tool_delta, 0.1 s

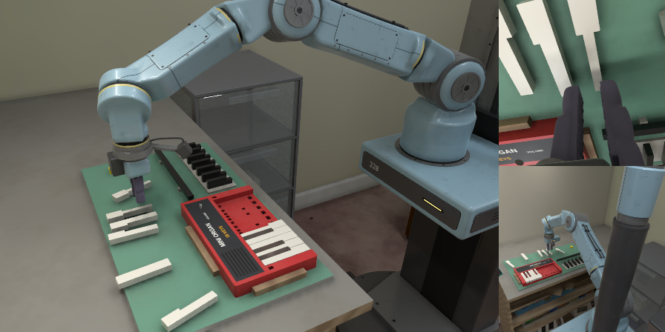R -206 452 684, 0 100 0, -46 0 89, 14. Base. Camera 514, 0 49 87, 100 0 0

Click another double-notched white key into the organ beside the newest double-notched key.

R508507512500501500500 B500500500
